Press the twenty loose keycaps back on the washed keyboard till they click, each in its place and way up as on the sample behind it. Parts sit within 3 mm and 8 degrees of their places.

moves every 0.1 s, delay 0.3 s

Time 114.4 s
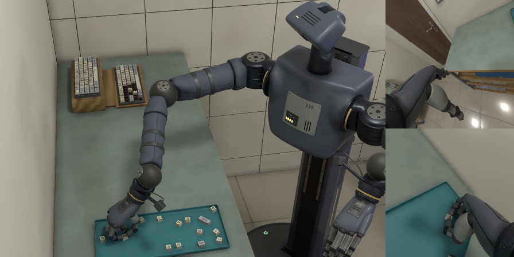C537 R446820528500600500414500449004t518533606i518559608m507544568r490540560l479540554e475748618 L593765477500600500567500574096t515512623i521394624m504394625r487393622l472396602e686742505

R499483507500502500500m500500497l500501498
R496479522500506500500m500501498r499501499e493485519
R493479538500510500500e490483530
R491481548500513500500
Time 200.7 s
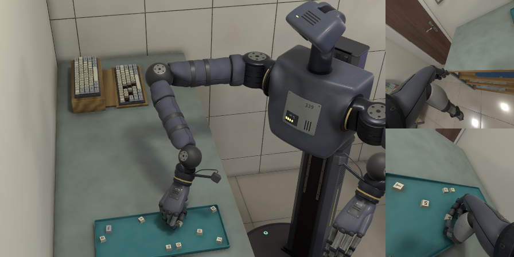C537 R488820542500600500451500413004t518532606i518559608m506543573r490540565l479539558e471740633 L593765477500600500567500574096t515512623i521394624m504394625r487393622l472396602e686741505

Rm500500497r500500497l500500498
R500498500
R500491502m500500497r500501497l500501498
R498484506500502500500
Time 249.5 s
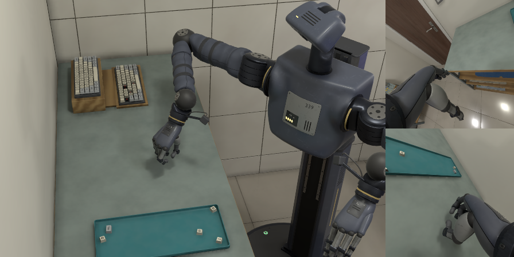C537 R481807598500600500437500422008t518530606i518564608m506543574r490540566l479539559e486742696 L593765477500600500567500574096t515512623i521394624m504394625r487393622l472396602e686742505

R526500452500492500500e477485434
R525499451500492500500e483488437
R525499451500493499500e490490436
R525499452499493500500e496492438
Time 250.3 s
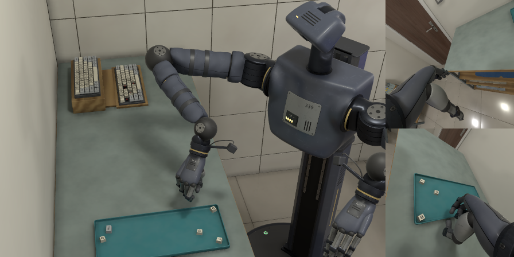C537 R503807555500600501457501410008t518530606i518564608m506543574r490540566l479539559e470731641 L593765477500600500567500574096t515512623i521394624m504394625r487393622l472396602e686742505

R522514456499493500500e513507454
R520515460499494500500e514510460
R515513471500495500500
R509508482500497500500
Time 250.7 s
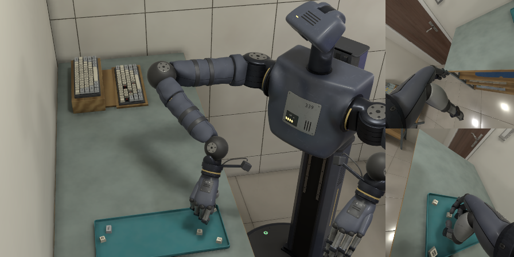C537 R514811534500600500468501405008t518530606i518564608m506543574r490540566l479539559e475734618 L593766477500600500567500574096t515512623i521394624m504394625r487393622l472396602e686742505

R504504491499498500500
hold
hold
hold
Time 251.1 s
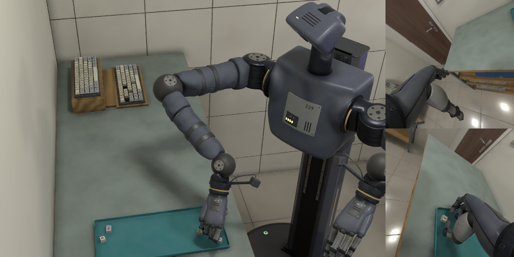C537 R519815524501600500474501404008t518530606i518564608m506543574r490540566l479539559e479737608 L593765477500600500567500574096t515512623i521394624m504394625r487393622l472396602e686742505

hold
R500504501
R501508502
R501509501500500501500
R500509500
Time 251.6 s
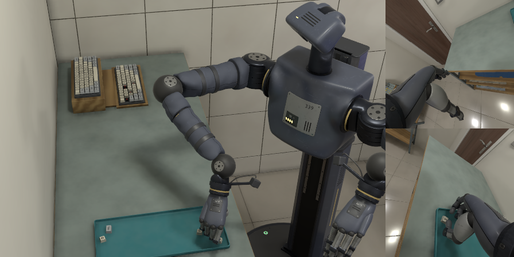C537 R519816525500600500474500404008t518530606i518564608m506543574r490540566l479539559e479737608 L593765477500600500567500574096t515512623i521394624m504394625r487393622l472396602e686742505

R500507500
R500503501
R501501502
R501502503
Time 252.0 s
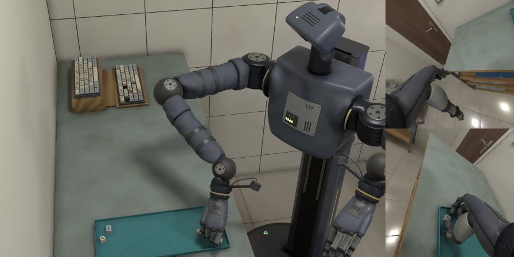C537 R519820525500600500474500404008t518530606i518564608m506543574r490540566l479539559e479740608 L593765477500600500567500574096t515512623i521394624m504394625r487393622l472396602e686742505

R501502504
R501502505
hold
hold
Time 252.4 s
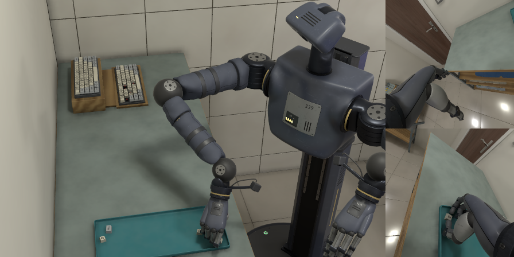C537 R519820526499600500474500403008t518530606i518564608m506543574r490540566l479539559e479740608 L593765477500600500567500574096t515512623i521394624m504394625r487393622l472396602e686742505

Rt500504500i500496500
Rt500505500i500495500
Ri501495500
Ri501495500
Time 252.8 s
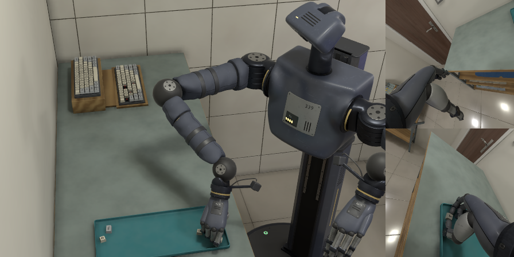C537 R519820527500600500474500404007t518531606i518563608m506543574r490540566l479539559e478741609 L593765477500600500567500574096t515512623i521394624m504394625r487393622l472396602e686742505

Rt500499499i500498498
Rt500502498i500496497m500500498r500501498l500500498
Rt501505497i501494496m500500497r500500497l501500497
Ri501495497m500500497r500500497
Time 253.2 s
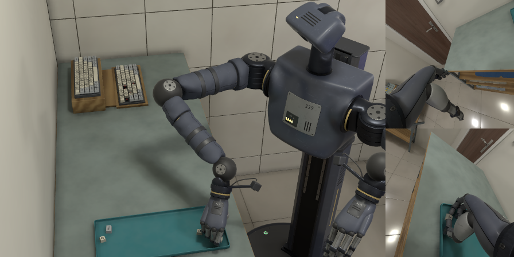C537 R519820527499600500474500404003t518533607i518560609m506543574r490540566l479539559e478741609 L593765477500600500567500574096t515512623i521394624m504394625r487393622l472396602e686742505

Rt501506497i501494497m500500497r500500497l501501497
Rm500500497r500500497
Rm500500497r500500497l500500498
R500498500m500500497r500500497l500500498
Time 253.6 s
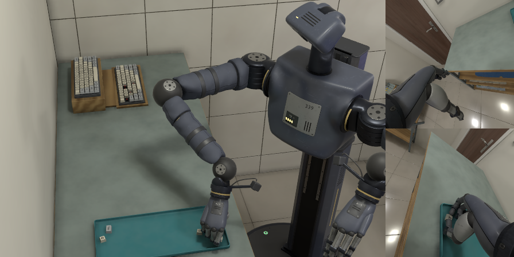C537 R519820527500600500474500403003t518533606i518559608m506543571r490540563l479539557e478741609 L593765477500600500567500574096t515512623i521394624m504394625r487393622l472396602e686742505

R499491502500501500500
R495483505500502500500m500500497r500501498l500501498e497487507
R485480516500507500500e493484517
R475480528500512500500e488486530
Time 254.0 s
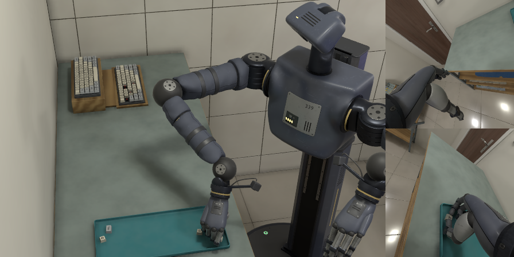C537 R519819527500600500473500404003t518533606i518559608m506543567r490540559l479540553e478740609 L593766477500600500567500574096t515512623i521394624m504394625r487393622l472396602e686742505

R469482535500515500500t500506497m500501498r499501499l500501499e487489537
R466484537500516500500e488491541
R465490539500517500500e489495544
R464494539500517500500i501494498m500501499r500501499e492496543
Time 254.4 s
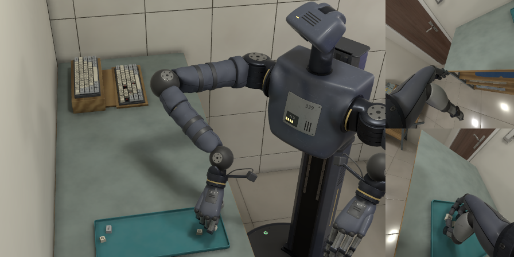C537 R512811535500600500461500408003t518533606i518559608m506543564r490541557l478541552e474733621 L593765477500600500567500574096t515512623i521394624m504394625r487393622l472396602e686742505

R464497539501517500500
R464499540501517500500
R464501540500518500500
R464501540500518500500e502503542
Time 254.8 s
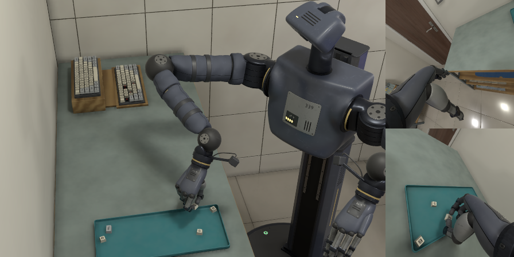C537 R496807552500600499439499421004t518533606i518559608m506545562r490542556l478542551e470732640 L593765477500600500567500574096t515512623i521394624m504394625r487393622l472396602e686741505

R465500539501517500500e504502541
R465499539501517500500e507503538
R465500540501517500500e508503540
R465500541500517500500
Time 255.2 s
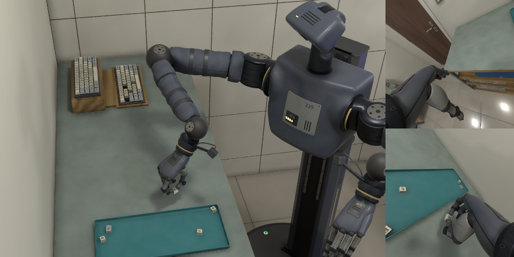C537 R480807570500600499420500440004t518533606i518559608m506545562r490542556l478542551e471734660 L593765477500600500567500574096t515512623i521394624m504394625r487393622l472396602e686742505

R466500542500518501500
R468501543501518501500
R470500543501518500500
R472500544500518500500
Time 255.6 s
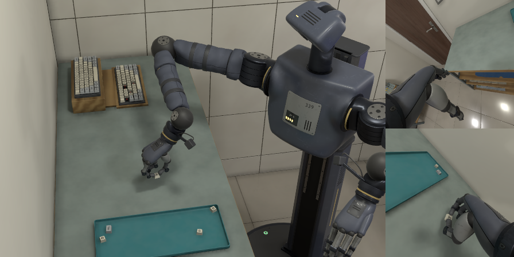C537 R465807588500600499407500463004t518533606i518559608m506545562r490542556l478542551e476737677 L593765477500600500567500574096t515512623i521394624m504394625r487393622l472396602e686741505

R473500546500518500500
R475500548501518500500
R478500548501518501500
R479500549500518501500e520510525
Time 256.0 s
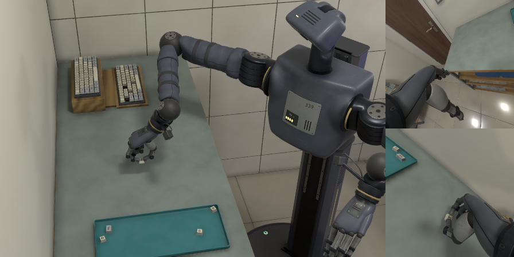C537 R450807610500600500400500493004t518533606i518559608m506545562r490542556l478542551e483740691 L593765477500600500567500574096t515512623i521394624m504394625r487393622l472396602e686741505

R481500550500518500500e522511524
R483499551500518500500e522511521
R486499551501518500500e520509519
R488500551501518500500e520509517
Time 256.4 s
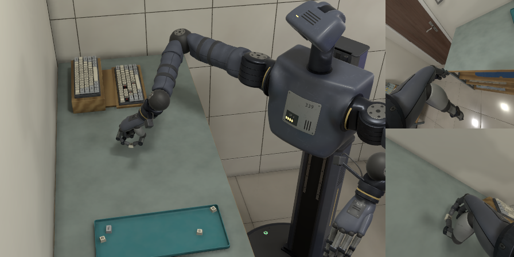C537 R441807632500600500402500521004t518533606i518559608m506545562r490542556l478542551e492744703 L593766477500600500567500574096t515512623i521394624m504394625r487393622l472396602e686742505

R490500552500518500500
R491500552500518500500
R493500553501518500500
R494500553501517500500
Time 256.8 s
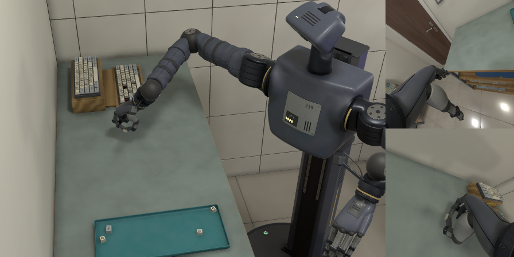C537 R435807655500600500412500547004t518533606i518559608m506545562r490542556l478542551e502748711 L593765477500600500567500574096t515512623i521394624m504394625r487393622l472396602e686742505

R494500553501517500500e518507511
R494500553500518501500e515508508
R494500553500518501500e514507507
R495500553501517500500
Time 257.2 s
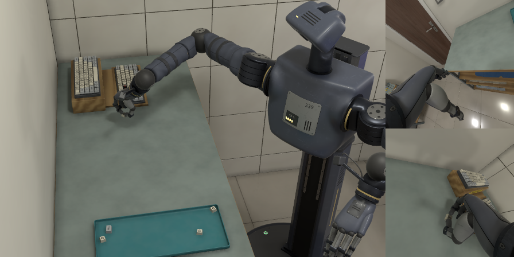C537 R432807679501600500427500569004t518533606i518559608m506545562r490542556l478542551e510751717 L593766477500600500567500574096t515512623i521394624m504394625r487393622l472396602e686742505

R495500553501517500500
R495502553500517500500
R494504552500517500500
R494506552501517500500
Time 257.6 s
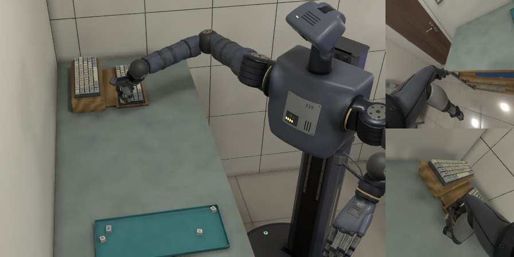C537 R430807699500600500445500584004t518533606i518559608m506545562r490542556l478542551e515753719 L593765477500600500567500574096t515512623i521394624m504394625r487393622l472396602e686742505

R495509549501516500500e495502497
R495510544501515501500e494502496
R496508533501511501500e493500496
R498505522501507500500e495499497
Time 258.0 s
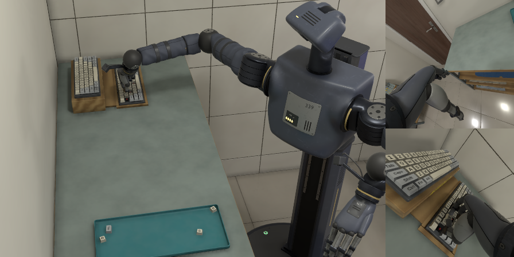C537 R428809723501600500469500595004t518533606i518559608m506545562r490542556l478542551e514753718 L593765477500600500567500574096t515512623i521394624m504394625r487393622l472396602e686742505

R499503510e497500498
R500501503500501500500
hold
hold
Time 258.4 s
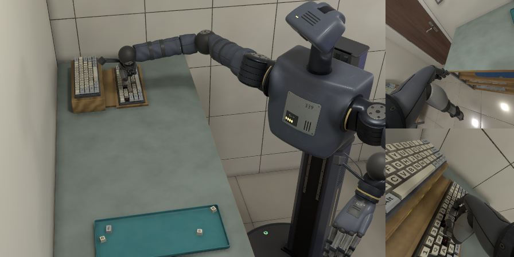C537 R427812736500600500483500599004t518533606i518559608m506545562r490542556l478542551e511753717 L593765477500600500567500574096t515512623i521394624m504394625r487393622l472396602e686742505

hold
R500501500500498500500
R500503500500497501500t499506497i502493496r500501499
R500505500500498501500
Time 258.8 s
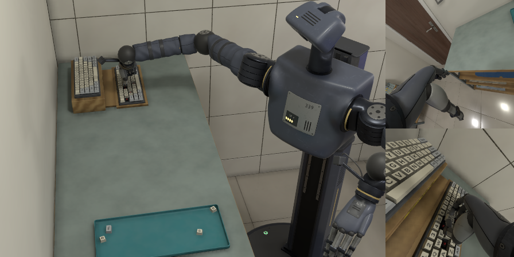C537 R427812736500600500483500599004t518533606i518559608m506545562r490542556l478542551e511753717 L593765477500600500567500574096t515512623i521394624m504394625r487393622l472396602e686742505

R500506500
R499505499
R499503499
R500502500
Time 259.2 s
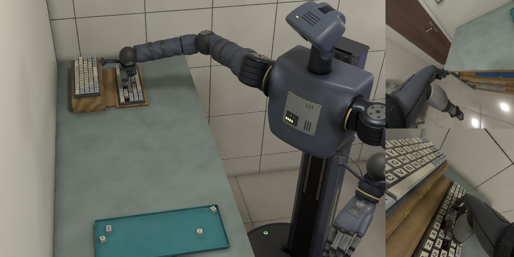C537 R427814736499600500481500598004t517533606i519559608m506545562r490543556l478542551e512753717 L593765477500600500567500574096t515512623i521394624m504394625r487393622l472396602e686742505

Rt500505498i500495498
Rt500502499i500498499
Rt500499500i500501500
Rt500497500i500502500
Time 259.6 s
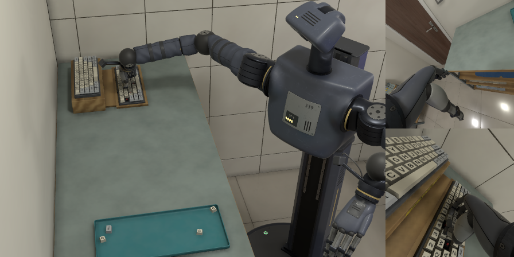C537 R426815736499600500481500598004t517533606i519559608m506545562r490543556l478542551e512753717 L593765477500600500567500574096t515512623i521394624m504394625r487393622l472396602e686742505

Ri500502500
Rt501500500i499503500m500499505r500499502l500500502
Rt500501500l500500503
Rt500501500m500499506r500498506l500500503
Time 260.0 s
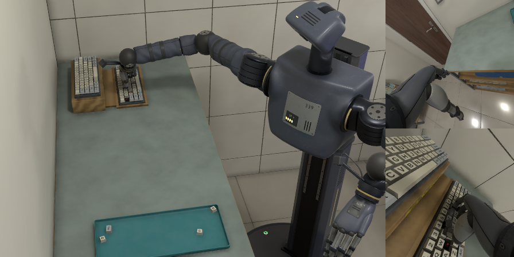C537 R426815736499600500481500598008t517531606i519561608m506545562r490543556l478542551e512753717 L593765477500600500567500574096t515512623i521394624m504394625r487393622l472396602e686742505

Rm500499504l501498503
Rr500499504l501498503
Rm500500501
R500498500500499500500
